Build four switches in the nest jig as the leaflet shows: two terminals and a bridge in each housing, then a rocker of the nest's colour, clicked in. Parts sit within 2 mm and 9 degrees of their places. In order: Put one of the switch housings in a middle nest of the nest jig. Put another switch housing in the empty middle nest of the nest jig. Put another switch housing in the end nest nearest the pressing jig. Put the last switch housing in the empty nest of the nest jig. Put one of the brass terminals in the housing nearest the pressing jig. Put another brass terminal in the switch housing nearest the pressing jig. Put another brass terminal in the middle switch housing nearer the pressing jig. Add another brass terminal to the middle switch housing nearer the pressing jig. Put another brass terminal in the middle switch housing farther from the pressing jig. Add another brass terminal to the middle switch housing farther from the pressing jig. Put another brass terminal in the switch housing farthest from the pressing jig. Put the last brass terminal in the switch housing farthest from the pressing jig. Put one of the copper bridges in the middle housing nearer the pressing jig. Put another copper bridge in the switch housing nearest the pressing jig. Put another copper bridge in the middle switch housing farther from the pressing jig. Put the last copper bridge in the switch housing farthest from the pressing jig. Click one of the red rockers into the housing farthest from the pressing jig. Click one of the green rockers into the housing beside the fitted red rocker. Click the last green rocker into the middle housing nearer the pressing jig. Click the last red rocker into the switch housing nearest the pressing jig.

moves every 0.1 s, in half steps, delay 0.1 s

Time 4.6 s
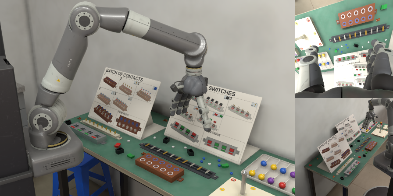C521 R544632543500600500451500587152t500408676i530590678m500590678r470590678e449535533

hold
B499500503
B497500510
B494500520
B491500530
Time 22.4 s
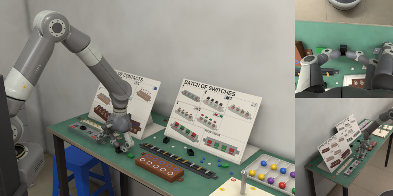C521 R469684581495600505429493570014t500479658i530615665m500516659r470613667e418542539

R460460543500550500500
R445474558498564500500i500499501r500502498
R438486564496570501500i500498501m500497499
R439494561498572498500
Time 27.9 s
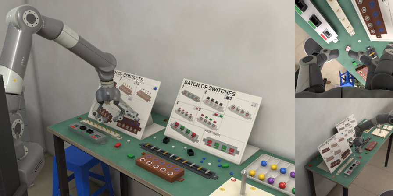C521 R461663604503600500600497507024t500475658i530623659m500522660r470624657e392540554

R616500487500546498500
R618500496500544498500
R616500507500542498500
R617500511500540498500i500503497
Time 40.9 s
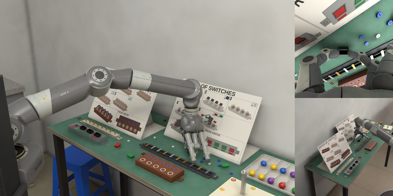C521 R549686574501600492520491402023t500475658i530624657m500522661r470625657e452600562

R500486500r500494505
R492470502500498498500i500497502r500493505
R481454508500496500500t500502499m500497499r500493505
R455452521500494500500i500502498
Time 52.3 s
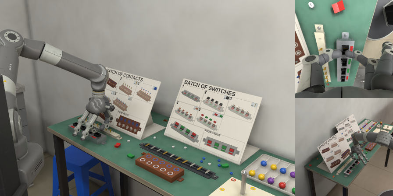C521 R443677613495600495430493429009t500481658i530616664m500514661r470616664e362568586

R547508562i500507494r500507495
R536520546i500505495r500505496
R522530528i500504497m500500499
R511528514
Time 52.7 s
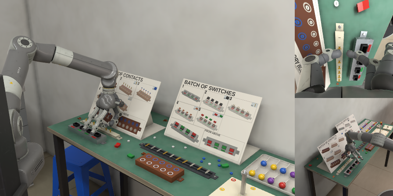C521 R452678624495600495430493429013t500481658i530622660m500517661r470623658e372576592

R503520504r500504497
R500510500
Rr500504497
hold
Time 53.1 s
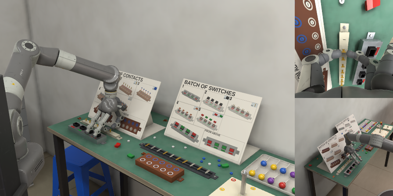C521 R455684627495600495430493429012t500481658i530625657m500517660r470624658e373579594

hold
Rt500505499m500495500
hold
Rt500505500
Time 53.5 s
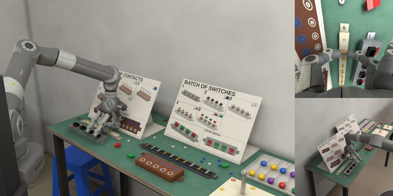C521 R455684627495600495430493429011t500482658i530625657m500516660r470624658e373579594

Rt500504500m500495500
Rt500499500i500499501m500498499r500499500
Rt500499499i500497502r500498502
Ri500496503r500498502
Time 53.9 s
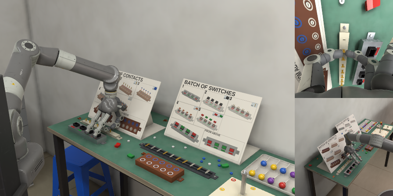C521 R455683627495600495430493429005t500485659i530625657m500514661r470624658e373579594

Rt500502499i500497503m500497499
R500494500i500495504r500499500
R500486500i500495504r500499501
R495472497i500497503
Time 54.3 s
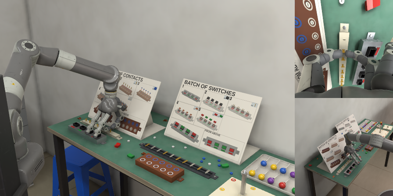C521 R455684627495600495430493429005t500484658i530621660m500513660r470621661e373579594

R488454490i500498501r500497502
R472452475m500497498r500499501
R454466454
R444484448r500499501
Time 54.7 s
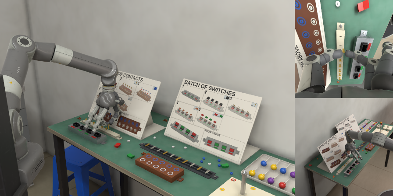C521 R452675624495600496430494429005t500484658i530615664m500513661r470618663e369572590

R448496454r500500499
R462506465
R477514478r500501499
R487514488r500498502
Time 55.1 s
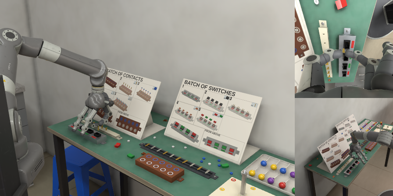C521 R441673614496600496430494429005t500484658i530616664m500513660r470618663e359565584

hold
hold
hold
R500508500
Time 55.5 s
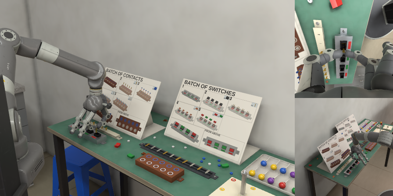C521 R439675612495600495430493429005t500484658i530616664m500513660r470616664e358565584

R500516500
R500518500
R498516500
R500512500
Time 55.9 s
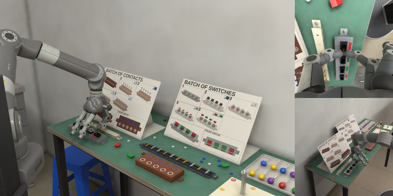C521 R439678613495600495430493429005t500484658i530616664m500513660r470616664e358567585

R500510500
R500508500
R500504500
R500502500
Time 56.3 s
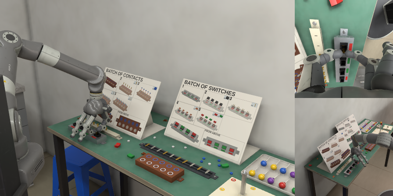C521 R439680613495600495430493429005t500484658i530616664m500513660r470616664e359568586

hold
hold
hold
R500498500t500501499m500498499
R500496500t500501500m500499500
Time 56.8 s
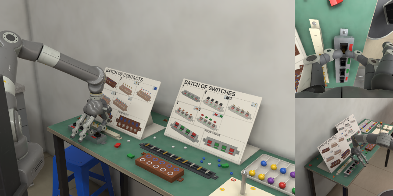C521 R439680613495600495430493429005t500484658i530616664m500513660r470616664e359568586

R500490500t500498500m500502500
R503486504t500497500m500503500
R510484518m500504500r500501500
R518486537i500505497r500505496
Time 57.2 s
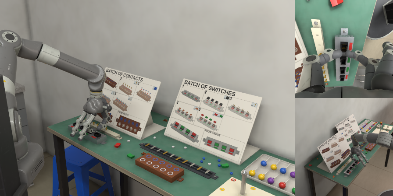C521 R439678613495600495430493429009t500482658i530616664m500515661r470616664e359567585

R526492556i500507495r500506495
R532500567i500506495
R529508563i500503497r500505496
R525516552i500504496r500505496
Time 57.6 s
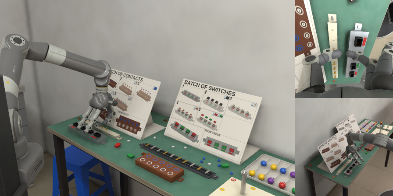C521 R445677626495600495430493429012t500481658i530620661m500517661r470620661e364572590

R515522534i500503497
R508526517
R503524505r500502498
R500518502i500503497
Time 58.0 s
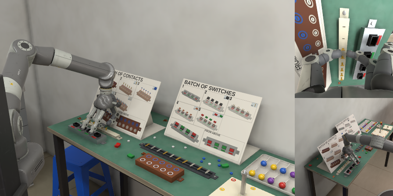C521 R448682633495600495430493429012t500481658i530619662m500517661r470623659e369579594

R500510500i500503497
Ri500503497r500503497
Ri500503497
Ri500505496
Rt500504500i500509492m500495500r500502498
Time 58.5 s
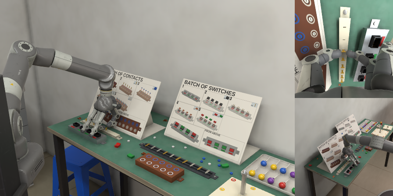C521 R448684633495600495430493429012t500481658i530616664m500517661r470622659e369580594

Rt500505500m500494500
Rt500505500
Rt500504499m500494499
Rt500500499i500503497m500497498r500502498
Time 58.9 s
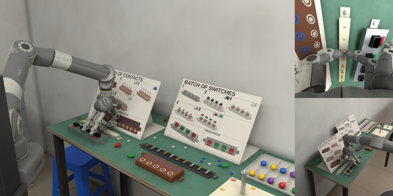C521 R448684633495600495430493429006t500484658i530620661m500513661r470622660e369580594

Ri500501499r500500499
Rr500499500
R500500500i500501499
R500496500
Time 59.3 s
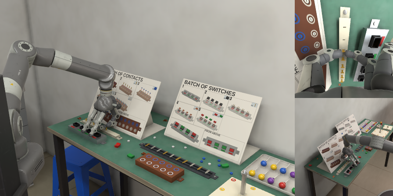C521 R448684633495600495430493429005t500483658i530619662m500512660r470618663e369580594

R500490500
R498480498i500502498m500499499r500504496
R493462493
R481450488
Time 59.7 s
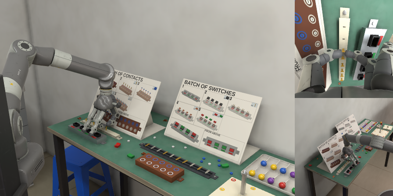C521 R448681633495600495430493429005t500483658i530617664m500512660r470615665e369579594

R457458470
R438476458
R438490456
R450502463
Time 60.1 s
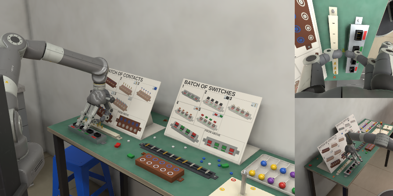C521 R441673628495600496430494429005t500483658i530615665m500512660r470614666e360570587

R467510476
R481514486t500502499m500498500
R493510493
R498504498
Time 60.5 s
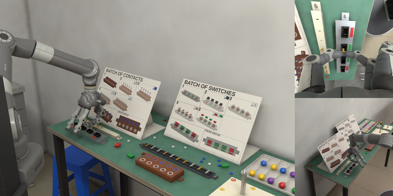C521 R431674620495600496430494429005t500483658i530615665m500512660r470614666e353567584

hold
hold
R498508500
R498516498
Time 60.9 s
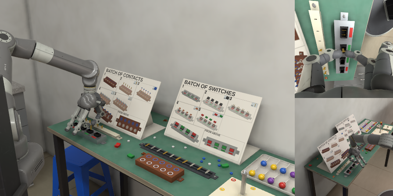C521 R431675620495600495430493429005t500484658i530615665m500512661r470614666e353567584

R498518498
R500516500
R502514500
R500510500
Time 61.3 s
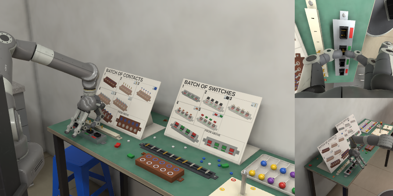C521 R431679620495600495430493429005t500484658i530615665m500512661r470614666e353569585

R500508500
hold
R500502500
hold
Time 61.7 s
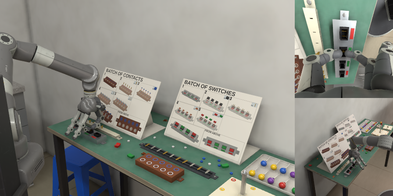C521 R431681620495600495430493429005t500484658i530615665m500512661r470614666e353570586

hold
Rt500501499i500502498m500499499r500503498
R500496500t500500501i500501500m500499500r500501500
R500490500t500498500m500502500
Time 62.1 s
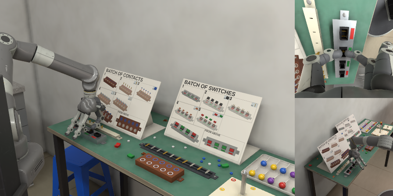C521 R431681620495600495430493429005t500484658i530614666m500512661r470614666e353570586

R502486502t500497500i500502499m500503500
R511484516i500503498m500505500r500502498
R521486534i500506495r500506495
R533492552i500506495r500508494
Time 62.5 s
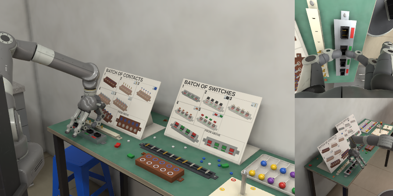C521 R431678621495600495430493429009t500482658i530616665m500514661r470614666e354569585

R540500563i500506494m500500499r500508494
R537508560i500504496r500505496
R530516547i500502498r500502498
R519522531i500503497
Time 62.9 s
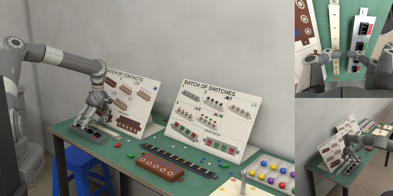C521 R439678634495600494430493429012t500481658i530620661m500517660r470623658e362576591

R511524516i500503497
R503522505i500503497r500503497
R500518500i500503497r500504496
R500510500i500503497
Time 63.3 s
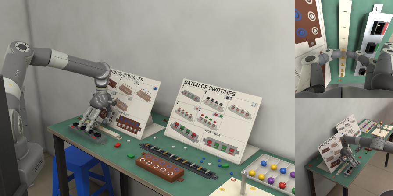C521 R442682639495600495430493429012t500481658i530619662m500516660r470621660e366581594

Ri500503497
Rr500505496
hold
Rt500504500i500509492m500496500r500503497
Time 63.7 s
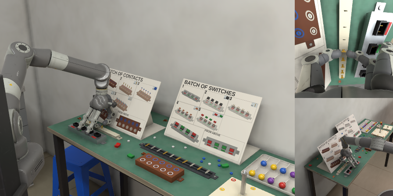C521 R442684639495600495430493429012t500481658i530616664m500516660r470622659e366581595

Rt500505500i500509492m500495500
Rt500505500m500495500
Rt500504500m500495500
Rt500500499m500498499r500499501
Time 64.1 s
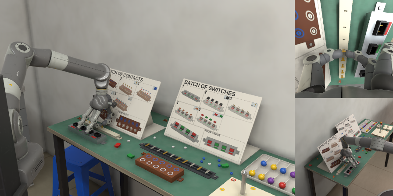C521 R442684639495600495430493429006t500484658i530620661m500513660r470625657e366581595

Ri500502498r500495504
Ri500501499m500498498r500494506
R500500500i500501499r500493505
R500496500i500501499r500495504
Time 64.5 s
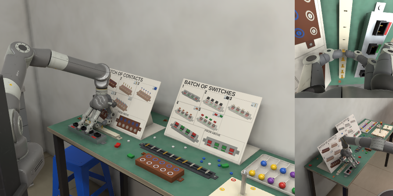C521 R442684639495600495430493429005t500484658i530619662m500513660r470621660e366581595

R500490500
R500480498
R493462493
R484450483
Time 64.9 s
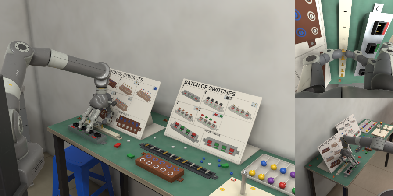C521 R442682638495600495430493429005t500483658i530616664m500512660r470617663e365580594

R468458462
R452474445
R450490443
R459502451
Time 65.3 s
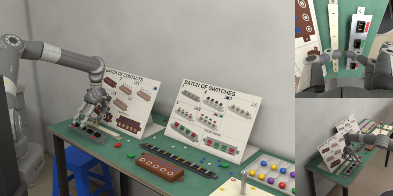C521 R435673631495600496430494429005t500483658i530616664m500512660r470616664e358571588

R473512469
R484514483
R492510491
hold
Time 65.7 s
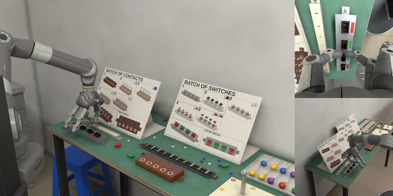C521 R429674623495600496430494429005t500483658i530616664m500512660r470616664e351567584

hold
hold
R500508500
R500516500
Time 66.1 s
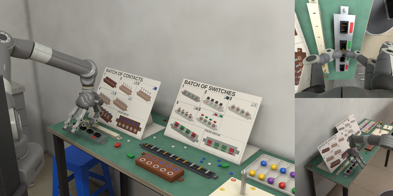C521 R428675623495600495430493429005t500483658i530616664m500512660r470616664e351567584

R500518500
R500516500
R500512500
R500510500
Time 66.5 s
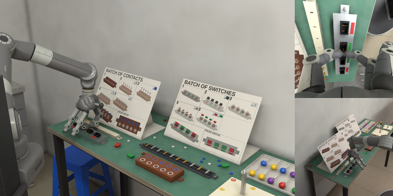C521 R428679623495600495430493429005t500483658i530616664m500512660r470616664e351569585

R500508500
R500506500
hold
hold
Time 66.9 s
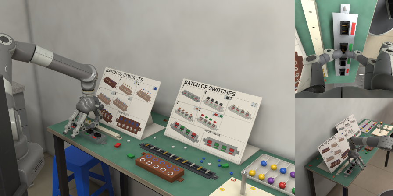C521 R428681623495600495430493429005t500483658i530616664m500512660r470616664e352570586

hold
Ri500502499m500499500
R500496500t500499500i500501500m500499500
R500490500t500498500m500502500
R501486504t500497500m500503500
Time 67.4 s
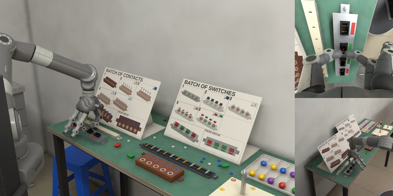C521 R429680623495600495430493429006t500483658i530617664m500512660r470616664e352570586

R506484521t500498500i500502499m500504500r500502498
R515486542t500499500i500505495r500505496
R523492561i500507494r500506495
R527498572r500506496
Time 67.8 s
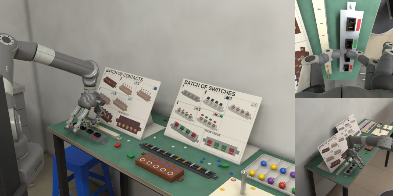C521 R430677627495600495430493429011t500481658i530617663m500516660r470618662e353571586

R524508569i500504496r500504497
R519516555i500502498
R514522536
R508524521
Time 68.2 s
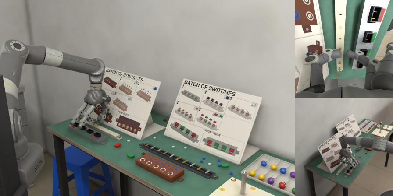C521 R436679643495600494430492429012t500481658i530624657m500516660r470625657e361579593

R502524508
R500518502
R500510498
hold
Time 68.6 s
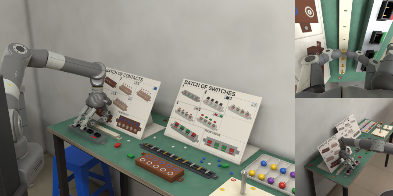C521 R436684645495600495430493429012t500481658i530625657m500516660r470624657e363583595

hold
hold
Rt500505500m500496500
Rm500495500
Rt500505500m500495500
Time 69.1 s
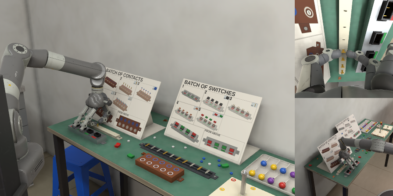C521 R436684644495600495430493429011t500482658i530625657m500516660r470624657e362583595

Rt500504500m500495500
Rt500500499i500498502m500498498
Ri500495504r500498502
Ri500494505r500496503
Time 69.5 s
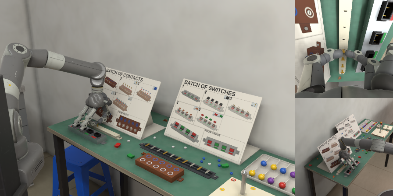C521 R436684644495600495430493429005t500484659i530624657m500513661r470624657e363582595

R500498500i500494505m500498499r500496503
R500496500
R500490500t500501499i500497503r500496503
R500480500
